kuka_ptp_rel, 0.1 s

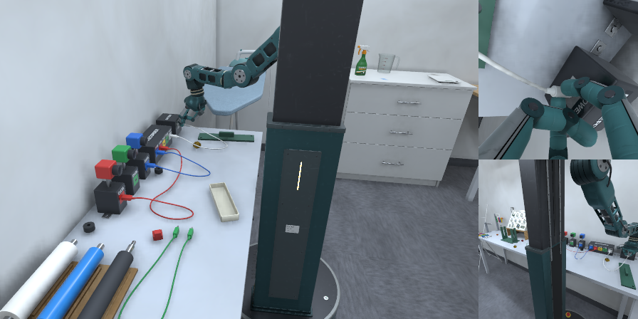R joints -64 38 53 -4 -102 -26, 296 496 53, -1 47 -88, 1 88 47, 20, tips 0 29 106, 11 6 151, -11 6 151. Torso joints 730. Base. Camera -1115 120 596, 89 7 -45, 10 -99 4

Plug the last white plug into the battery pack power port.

PTP_REL {A1 -1.93, A2 -1.85, A3 2.36, A4 -3.79, A5 1.23, A6 1.96}
GRIP(4.9)
